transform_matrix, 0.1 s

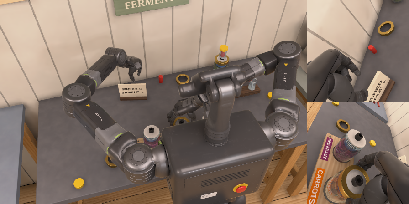R 290 1 141, 0 0 -100, 32 95 0, 66, tips 14 11 124, 24 93 127, 5 91 125, -10 43 56, -22 42 51. L 619 138 155, 0 1 -100, -71 70 0, 18, tips 15 -23 124, 16 -69 126, 7 -43 74, -10 -40 66, -21 -39 59. Base. Camera -426 250 1134, 65 -12 -75, -23 -97 -5
right matrix: -0.949 0.316 0.002 0.290 0.316 0.949 -0.003 0.001 -0.003 -0.003 -1.000 0.141; gripper: 0.066; thumb: 0.014 0.011 0.124; index: 0.024 0.093 0.127; middle: 0.005 0.091 0.125; ring: -0.010 0.043 0.056; little: -0.022 0.042 0.051
left matrix: -0.705 -0.709 0.001 0.619 -0.709 0.705 0.006 0.138 -0.005 0.004 -1.000 0.155; gripper: 0.018; thumb: 0.015 -0.023 0.124; index: 0.016 -0.069 0.126; middle: 0.007 -0.043 0.074; ring: -0.010 -0.040 0.066; little: -0.021 -0.039 0.059
base: 0.000 0.000 0.000

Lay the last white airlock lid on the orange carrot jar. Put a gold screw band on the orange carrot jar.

right matrix: -0.698 0.716 -0.002 0.288 0.716 0.698 0.006 0.002 0.006 0.002 -1.000 0.139; gripper: 0.052; thumb: 0.016 0.035 0.121; index: 0.023 0.086 0.128; middle: 0.006 0.070 0.122; ring: -0.010 0.044 0.055; little: -0.021 0.042 0.051
left matrix: -0.705 -0.709 0.001 0.619 -0.709 0.705 0.006 0.137 -0.005 0.004 -1.000 0.155; index: 0.015 -0.069 0.126; middle: 0.006 -0.043 0.074; ring: -0.010 -0.041 0.065; little: -0.021 -0.039 0.058
